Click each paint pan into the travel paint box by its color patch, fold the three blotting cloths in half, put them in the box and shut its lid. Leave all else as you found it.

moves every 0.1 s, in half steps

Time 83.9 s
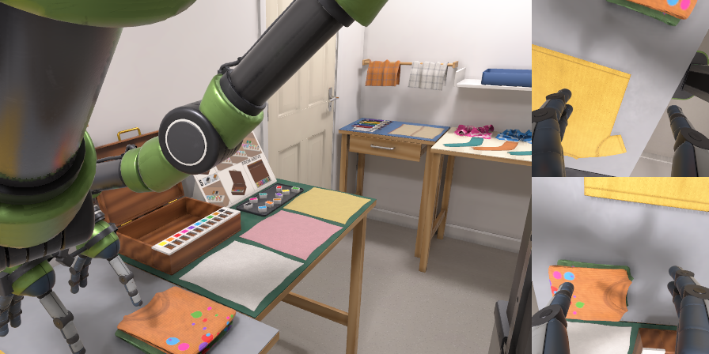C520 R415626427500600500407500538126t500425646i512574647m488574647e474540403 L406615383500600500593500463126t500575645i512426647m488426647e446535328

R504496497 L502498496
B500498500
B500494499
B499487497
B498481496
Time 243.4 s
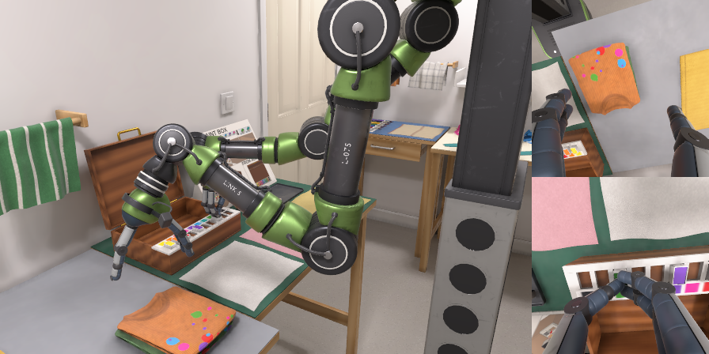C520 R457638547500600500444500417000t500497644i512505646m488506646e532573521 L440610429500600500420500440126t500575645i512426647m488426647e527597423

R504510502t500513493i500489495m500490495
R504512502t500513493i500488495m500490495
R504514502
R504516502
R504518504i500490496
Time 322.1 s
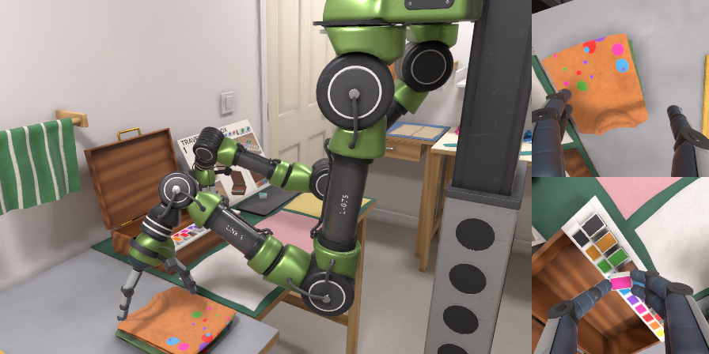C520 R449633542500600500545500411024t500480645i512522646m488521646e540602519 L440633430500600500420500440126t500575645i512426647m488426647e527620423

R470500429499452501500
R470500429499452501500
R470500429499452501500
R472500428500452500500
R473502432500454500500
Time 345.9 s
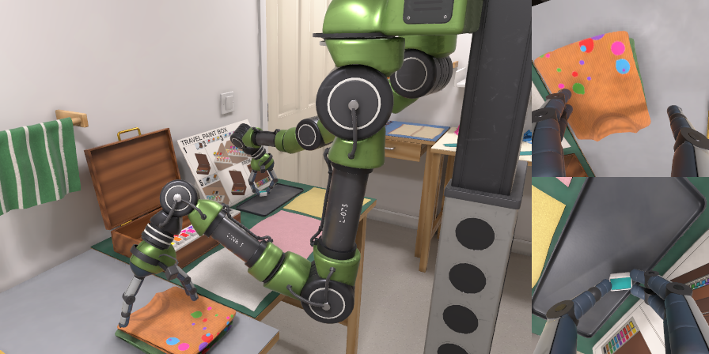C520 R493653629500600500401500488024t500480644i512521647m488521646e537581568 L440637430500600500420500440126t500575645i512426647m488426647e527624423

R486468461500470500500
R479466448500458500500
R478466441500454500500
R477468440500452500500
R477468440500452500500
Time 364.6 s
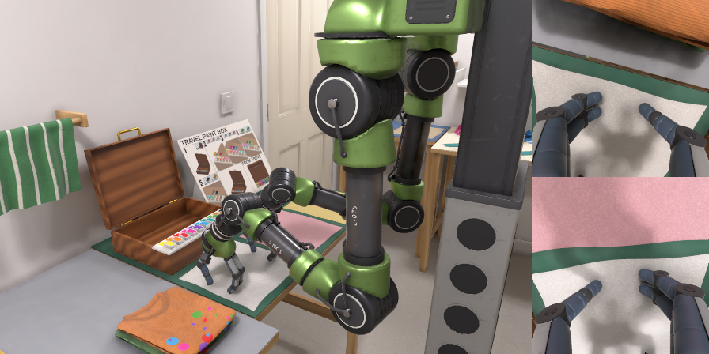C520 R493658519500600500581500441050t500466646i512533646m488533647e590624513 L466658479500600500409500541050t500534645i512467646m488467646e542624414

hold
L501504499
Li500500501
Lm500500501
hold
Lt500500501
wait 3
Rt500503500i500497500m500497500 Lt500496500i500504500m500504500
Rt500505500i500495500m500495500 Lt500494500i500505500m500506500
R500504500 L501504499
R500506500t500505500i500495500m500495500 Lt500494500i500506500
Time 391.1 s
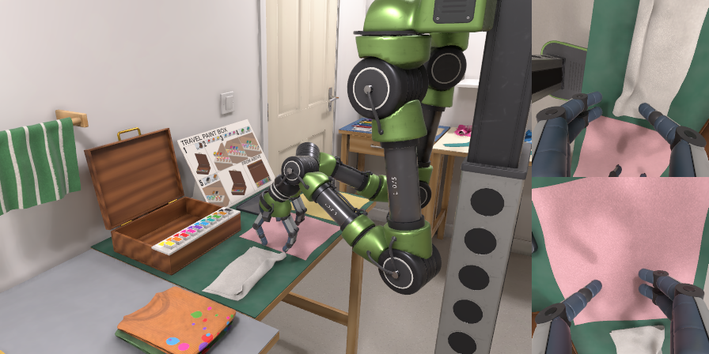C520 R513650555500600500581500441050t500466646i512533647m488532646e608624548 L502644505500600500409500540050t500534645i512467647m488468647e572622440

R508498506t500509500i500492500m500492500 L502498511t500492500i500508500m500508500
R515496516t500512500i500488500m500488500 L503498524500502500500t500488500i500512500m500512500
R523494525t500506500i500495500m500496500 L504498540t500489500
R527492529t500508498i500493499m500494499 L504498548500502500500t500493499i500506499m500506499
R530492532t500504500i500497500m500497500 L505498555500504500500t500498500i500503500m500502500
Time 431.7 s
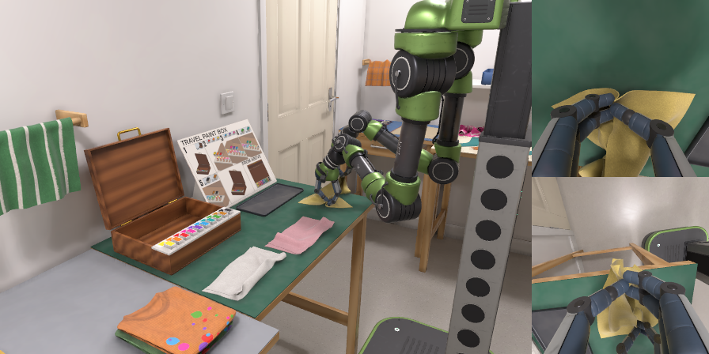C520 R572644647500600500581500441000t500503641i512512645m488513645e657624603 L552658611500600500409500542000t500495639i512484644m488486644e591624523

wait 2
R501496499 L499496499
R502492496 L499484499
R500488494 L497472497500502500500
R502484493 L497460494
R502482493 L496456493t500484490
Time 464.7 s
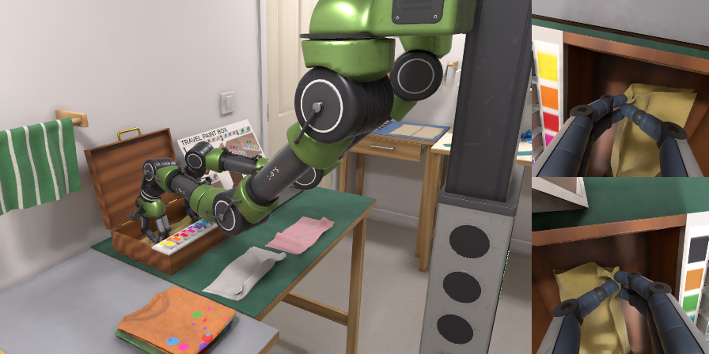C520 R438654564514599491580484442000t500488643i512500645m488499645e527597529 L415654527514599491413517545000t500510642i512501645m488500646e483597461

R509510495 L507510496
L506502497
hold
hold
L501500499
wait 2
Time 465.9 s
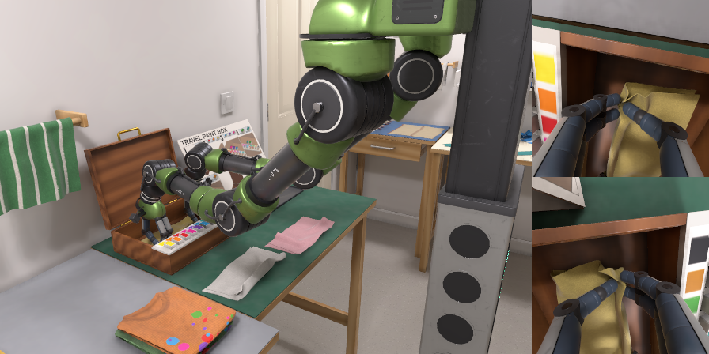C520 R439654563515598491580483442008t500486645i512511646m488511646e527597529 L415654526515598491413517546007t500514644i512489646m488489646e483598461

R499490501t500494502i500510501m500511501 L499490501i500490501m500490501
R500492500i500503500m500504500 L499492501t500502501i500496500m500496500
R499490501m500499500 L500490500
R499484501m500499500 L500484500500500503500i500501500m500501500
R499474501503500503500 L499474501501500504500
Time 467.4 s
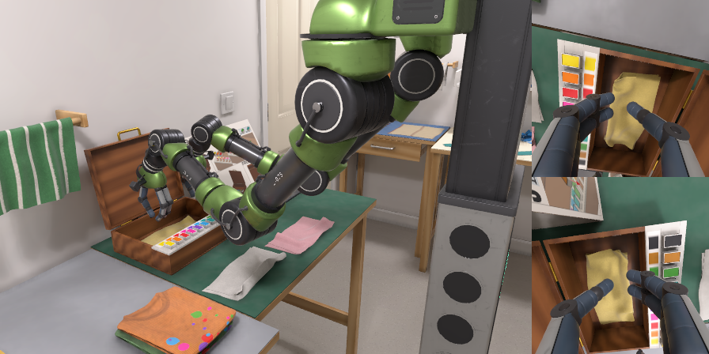C520 R439629563501600500581499442018t500482646i512517646m488517646e531601526 L415629526501600500412500547017t500518646i512484646m488484646e487602459

hold
hold
hold
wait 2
L504496499
hold
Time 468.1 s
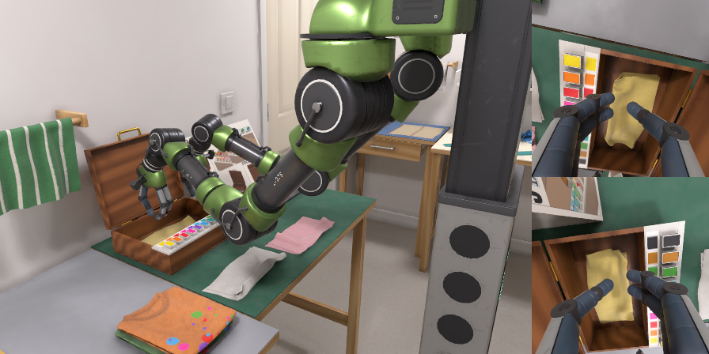C520 R439628563501600500581499442018t500482646i512517646m488517646e531601526 L415629526500600500412500547017t500518646i512484646m488484646e487602459

L503498500
hold
hold
B500496500
B500486500
B500471500
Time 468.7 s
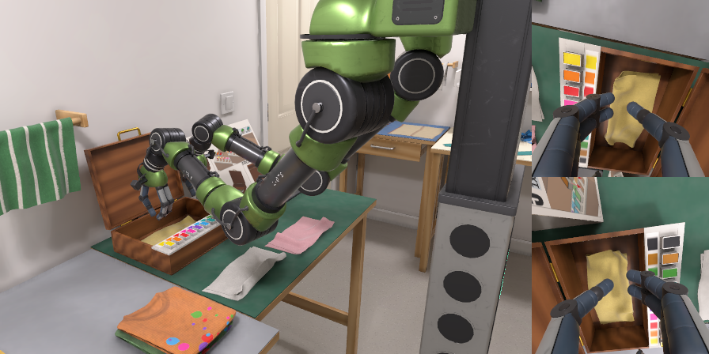C520 R439628563501600500581499441018t500482646i512517646m488517646e532601528 L416629527501600500412500547017t500518646i512484646m488484646e488602461

B500457500
B500446500
B500441499
B500441499
B500446500
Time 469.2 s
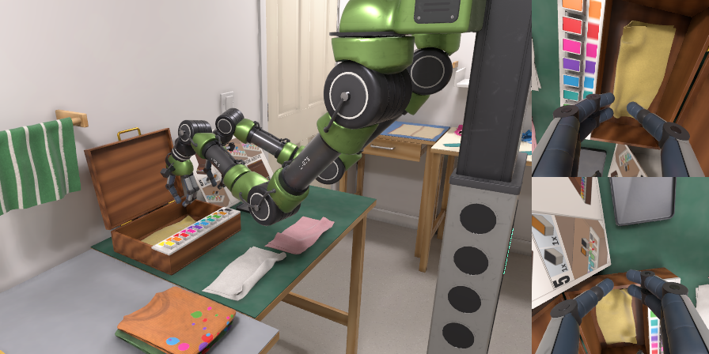C520 R456629588500600500581499441018t500482646i512517646m488517646e547601551 L432628552500600500412500547017t500518646i512484646m488484646e503602484

B500455501
B500467500
B500482499
hold
hold
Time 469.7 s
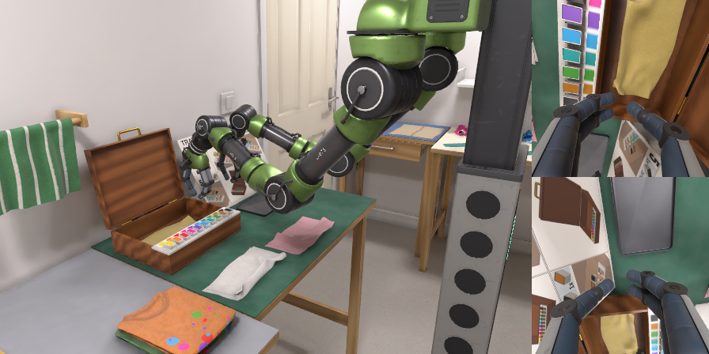C520 R464629601500600499581499441018t500482646i512517646m488517646e555601563 L440628564500600500412500547017t500518646i512484646m488484646e511602496

hold
hold
hold
hold
hold
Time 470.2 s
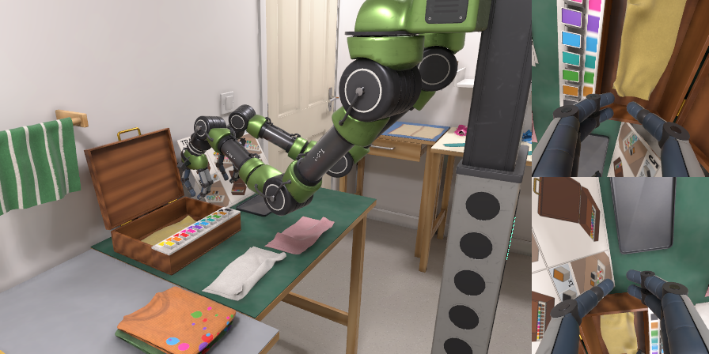C520 R463628600501600500581499441018t500482646i512517646m488517646e555601563 L440629563500600500412500547017t500518646i512484646m488484646e511602496

R501498499
hold
hold
hold
hold
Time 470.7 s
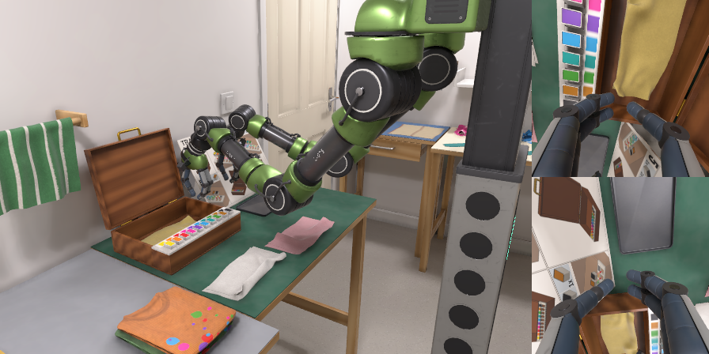C520 R463628600501600500581499441018t500482646i512517646m488517646e555601563 L440629563501600500412500547017t500518646i512484646m488484646e511602496

R516498494500504500500t500496500i500504500m500504500 L517498492t500505500i500495500m500495500
R530498486501508501500 L532498484
R548500478 L548500478i500496500
R559498475 L556500475
R565500473 L565500473
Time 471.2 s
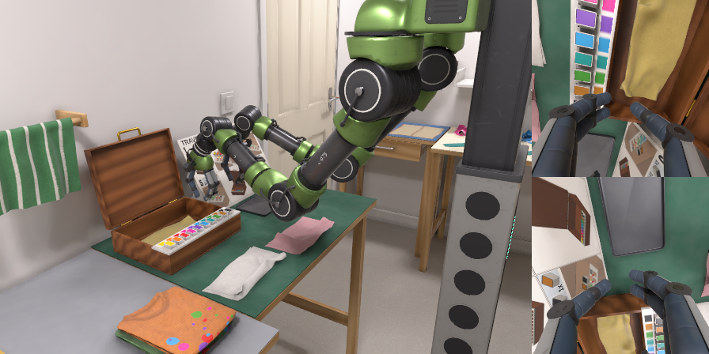C520 R469629597500600501579501439025t500478646i512520646m488521646e560605561 L446629560500600500412500547026t500522646i512479647m488479646e515606493

R572500472 L569500469
R576504467 L576502465
R582504465499500499500 L581504463
R586506464 L586506461
R591506462 L588506459
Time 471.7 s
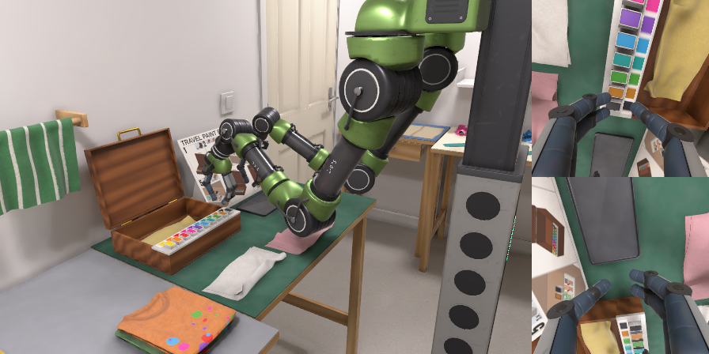C520 R485629591500600500579501438026t500478646i512521646m488521646e572614557 L461629554500600500412500547026t500523646i512479647m488479646e525613486

R593510462 L592510461
R595512461 L593512460
R598516461 L595516461
R598518461 L595518458
R598520461 L598520458
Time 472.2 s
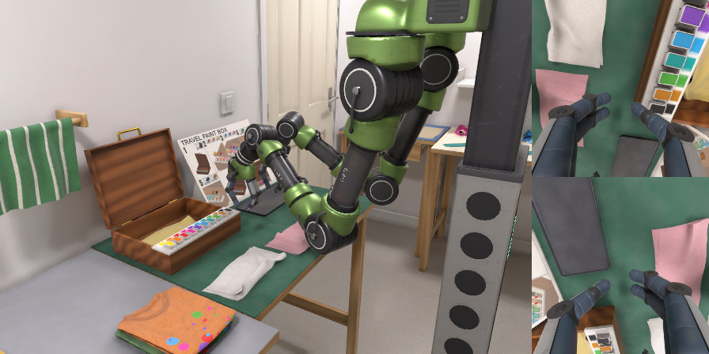C520 R502632584500600500579500439026t500478646i512521646m488521646e589621551 L478632546500600500412500547027t500523646i512479647m488479646e537620475

R599522460 L596522457
R599524460 L596524457
R598524458 L596524457
R596522457 L595522455
R594522457 L594522454
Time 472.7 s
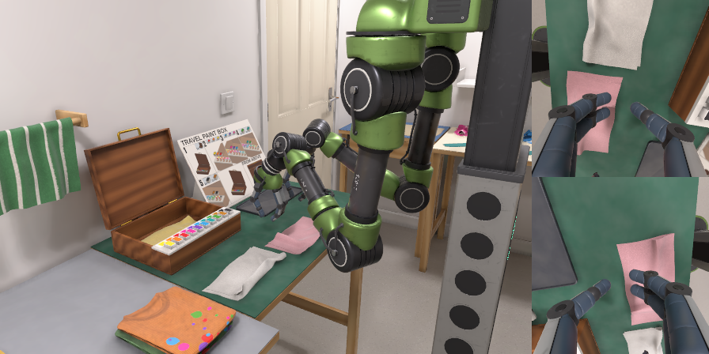C520 R524637575500600500579500439026t500478646i512521646m488521646e610624544 L499637537500600500412500547027t500523646i512479647m488479646e548624461

R592524458 L589524455
R585526459 L585526456
R576530462 L575530460
R566534466 L566534463
R556540472 L553540469
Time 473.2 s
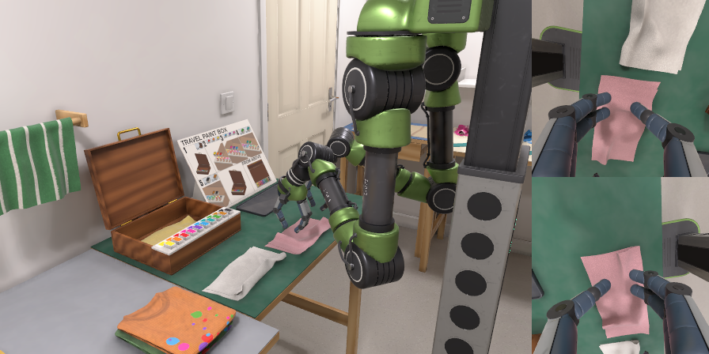C520 R541643567500600500579500439026t500478646i512521646m488521646e632623540 L516643528500600500412500547026t500523646i512479647m488479646e555624446

R546544476 L543544473
R537544482 L535544479
R527540485 L528542483
R519528491 L517530489
hold
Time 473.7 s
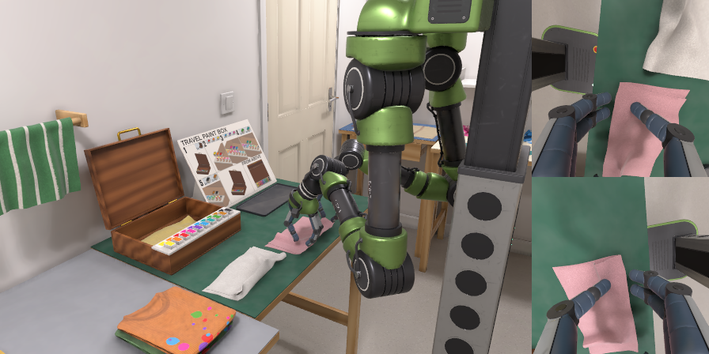C520 R548651563500600500579500439026t500478646i512521646m488521646e644619538 L523651524500600500412500547026t500523646i512479647m488479646e557623436

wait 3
R501500499
hold
hold
L500500500
hold
hold
R501502499t500503499i500499500m500499500 L501502499t500497499i500501500m500501500
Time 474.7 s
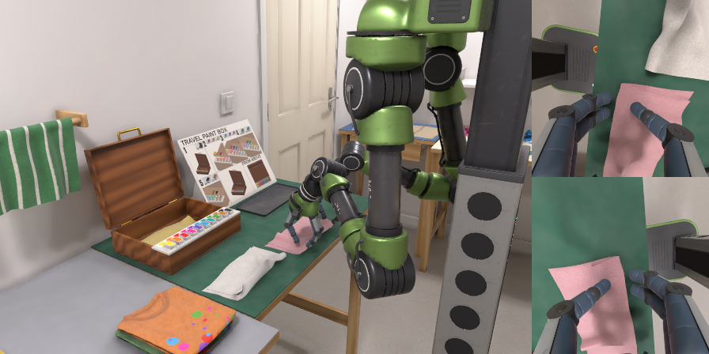C520 R549652563500600500579500439026t500478646i512521646m488521646e644619538 L523652524500600500412500547026t500522646i512479647m488479646e557623436

R503506500t500508498i500495499m500495499 L503506497t500492497i500505498m500505498
R504512499t500503499i500499500m500498500 L503512497t500497499i500501500m500501500
R506514500t500507497i500494498m500494498 L503514497t500493498i500506499m500506499
R503516500t500498501i500500501m500500501 L503516497500498503500t500502501i500500501m500501501
R503516500 L503516497t500498500i500502500m500502500
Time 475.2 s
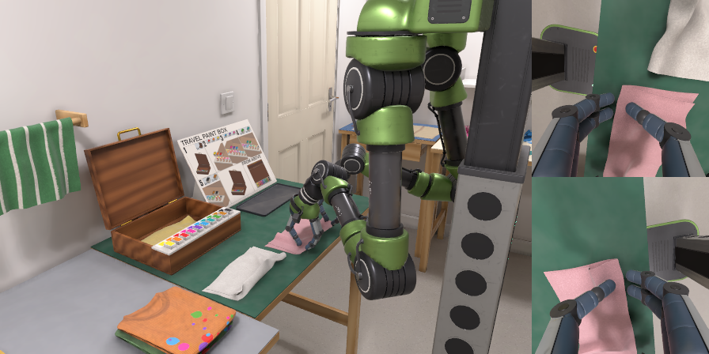C520 R549654563500600500579500439014t500485643i512516645m488516646e646619538 L524654523500600500412500547015t500516644i512483646m488483646e557623435

R501514499i500502501m500502501 L501514499t500503502i500499501m500499501
R501512499 L501512499500500500500
hold
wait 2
L500500500
hold
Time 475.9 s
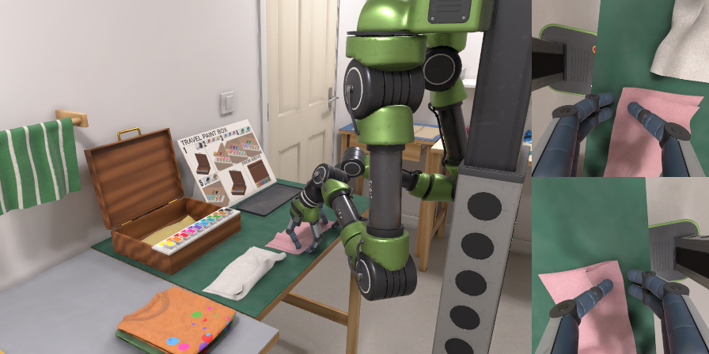C520 R549656563500600500579500439020t500481645i512518647m488518647e646618538 L524657523500600500411500546019t500519646i512482647m488482647e557623434

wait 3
R500500500
hold
hold
R500502500 L501500499
R500504500 L501504499
R501506499 L501508499
R500508497 L501510499
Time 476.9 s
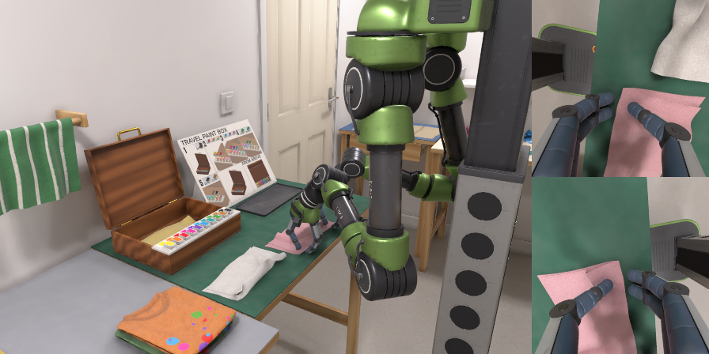C520 R549657563500600500579500438020t500481645i512518647m488518647e646618538 L524657523500600500411500546019t500519646i512482647m488482647e557623434

R500508497 L500508500
R500508500 L500508500
R500508500 Lt500501500
L501506499
R501506499500500500500t500498501 L501504499
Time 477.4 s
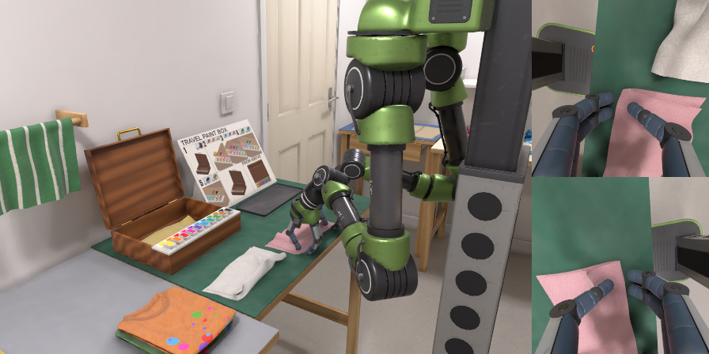C520 R549658563500600500579501438019t500482645i512518647m488518647e647618538 L524658523499600500411499546019t500518645i512482647m488482647e557623433

hold
Lt500502501
Rt500497501
R501504499
Rt500497502
Rt500497502
hold
Rt500502501i500496500m500496500 Lt500497501i500505500m500504500
R500506500t500505500i500495500m500495500 L499504501t500496500m500505500
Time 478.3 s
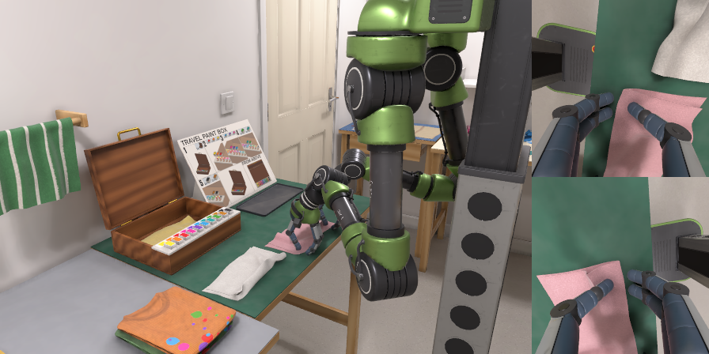C520 R549658563499600501579501438019t500482645i512518647m488518647e647618538 L524658523499600500411499546019t500519645i512482647m488482647e557623433

R499506501t500505500m500495500 L497504503t500495500i500505500m500505500
R497506500t500503500i500495500m500495500 L497506503t500494500i500506500m500505500
R497504500t500500499i500495500m500495500 L497504503t500495500i500505500m500505500
R496504501t500499500i500495500m500495500 L497506503t500501500i500506500m500505500
R496506501i500495500m500495500 L497506503t500501500i500506500m500506500
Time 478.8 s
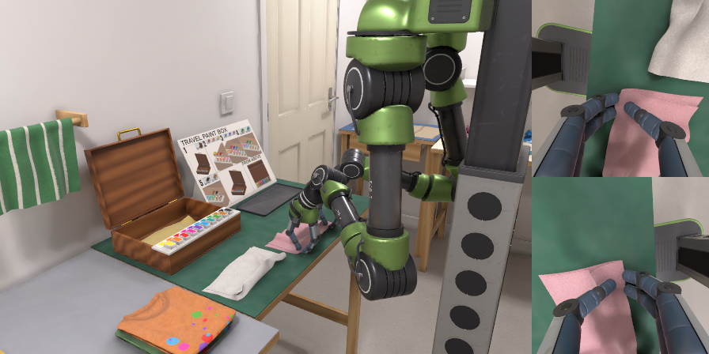C520 R548658563499600501579501438008t500486645i512510647m488511647e646619538 L523658524499600500411499546008t500514646i512490647m488488647e557623434

R496504501i500495500m500494500 Li500507499m500507499
Ri500495500 L496504501t500501500i500508499m500508499
Ri500495500m500493500 Li500508499m500508499
Ri500494500m500492499 Lm500508499
Lm500509498
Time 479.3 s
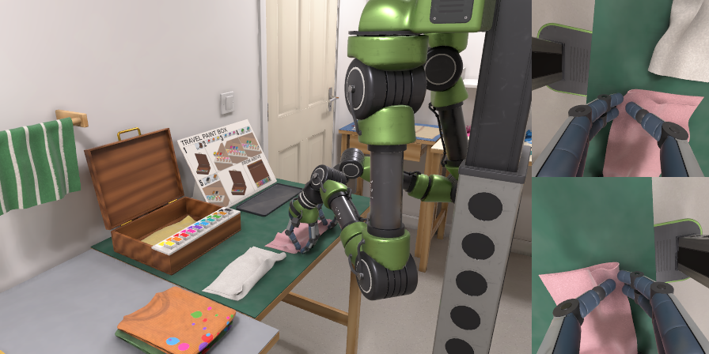C520 R548658563500600500579500439004t500485645i512504647m488509648e645619538 L523658524500600500411500547004t500516645i512496648m488493648e557623435

Rt500505499i500496498m500492497 Lt500489496i500510495m500511495
Rt500517493i500488493m500484492 Lt500478490i500518490m500518490
R497506503t500526486i500480488m500478487 Lt500472484i500524485m500522486
Rt500526485i500478487m500478487 Lt500476486
Rt500521487m500482489 Lt500479488i500519488
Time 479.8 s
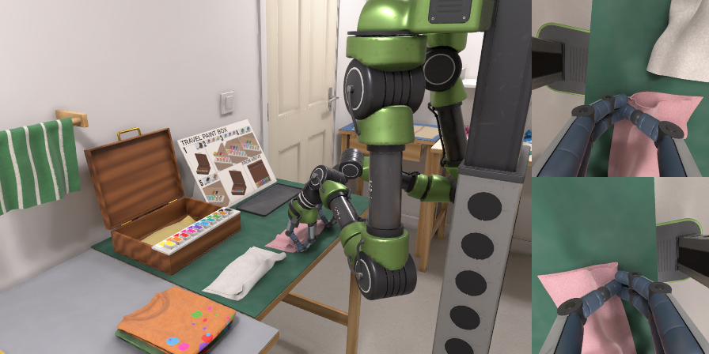C520 R548658564500600500579500438000t500493642i512501646m488500645e645619538 L522658524500600500411500546000t500506641i512502645m488501644e557623435

Lm500517490
Rm500482490
hold
Rt500517490
hold
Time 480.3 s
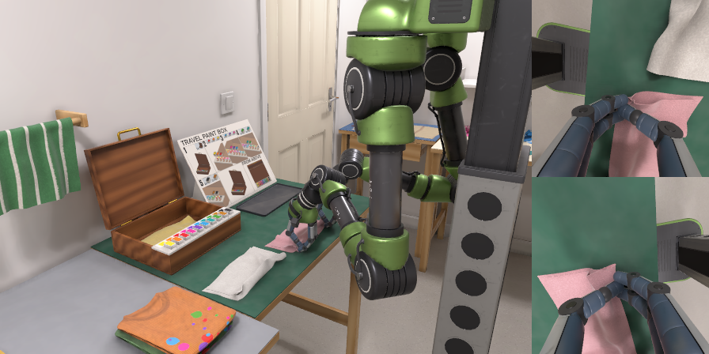C520 R548658564500600500579500438000t500496641i512499645m488498644e645619538 L523658524500600500411500546000t500505641i512502645m488502644e557623435

hold
hold
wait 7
R500496500t500515492i500484491m500486492 L499498499t500485491i500516490m500514492
R500490500t500502498i500499497m500501498 L499492499t500497498i500501497m500499498
R501484499t500485504i500515501m500519502 L499486499t500514503i500481501m500484502
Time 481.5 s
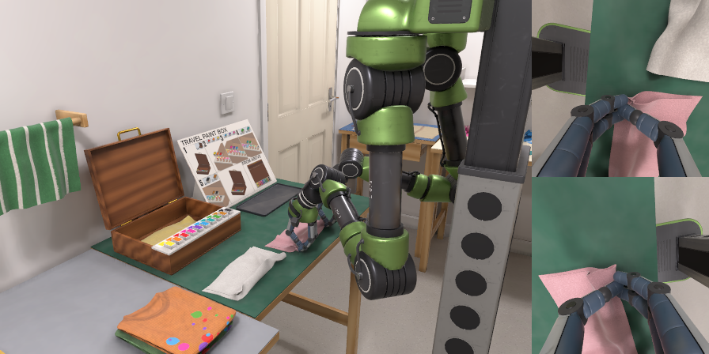C520 R548658564500600500579500438000t500495641i512500645m488500644e645619538 L522657524500600500411500546000t500506641i512500645m488500644e557623435

R503480500t500478504i500522501m500526502 L501480499t500521505i500475502m500478503
R504478499t500479505 L503478497t500520504i500477502m500481502
R506478497t500488502i500516501m500514501 L506478495t500512502i500485501m500484501
R506480495i500509501 L507480496
R507482493 L507482496
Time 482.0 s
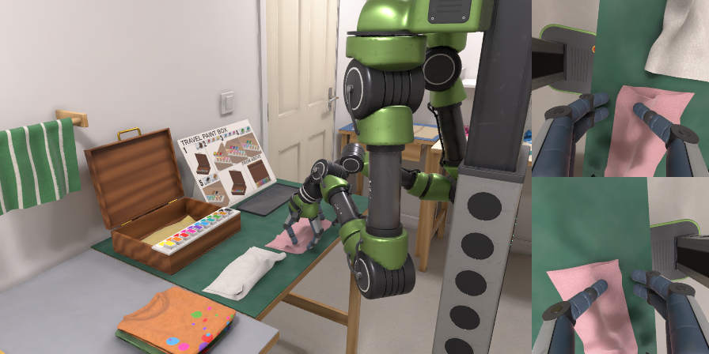C520 R548653563500600500579500438034t500474646i512524646m488525646e645619538 L523653524500600500411500546034t500526645i512475646m488476646e557623435

R507488493 L507488496
R507492496 L507490496
hold
hold
R501498499
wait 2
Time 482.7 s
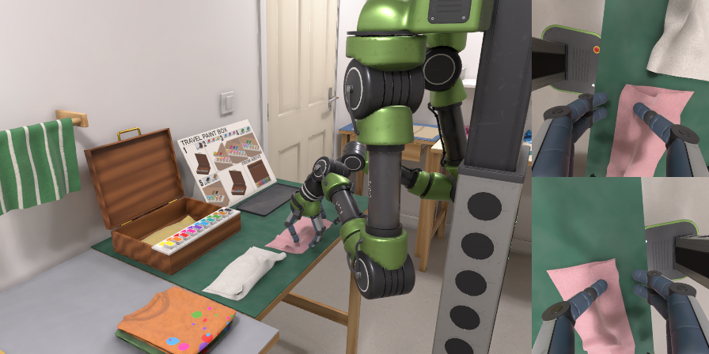C520 R549652563500600500579500438035t500473646i512525647m488525647e646619538 L524652523500600500411500546035t500527645i512474646m488474646e557623435

R500506500 L504508499
R497512500 L507516499
R499522499 L509524497
R500524497 L506526497
R501526499 L503526497
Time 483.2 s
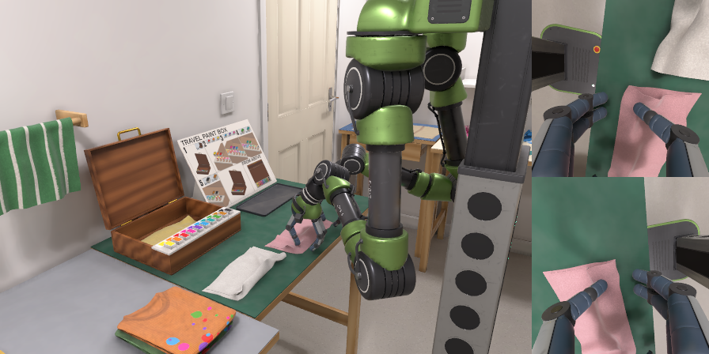C520 R549655563500600500579500439035t500473646i512525647m488525647e646619538 L525655523500600500411500546035t500527645i512474646m488474646e557623434

R501522499 L501522499
R500516500 L500516500
R501512499 L500512500
R500508500 L501508499
L501506499
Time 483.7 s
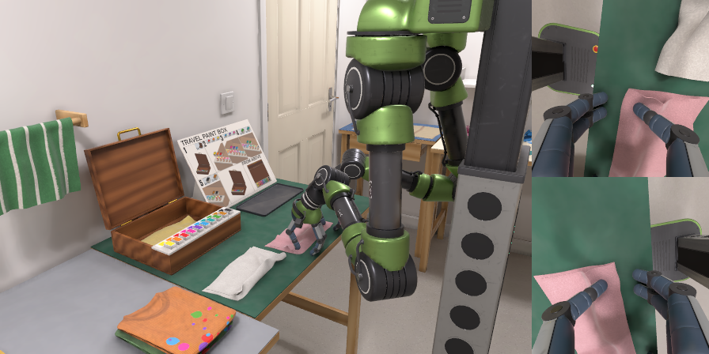C520 R549658563500600500579500438035t500474645i512525647m488525647e647618538 L525658523499600500411499546035t500526645i512474646m488474646e557622433

R499504501 L500506500
R497504503 L497506503t500500501
R491504505 L491504505
R487504509 L486504508
R480504513 L481504512t500502501
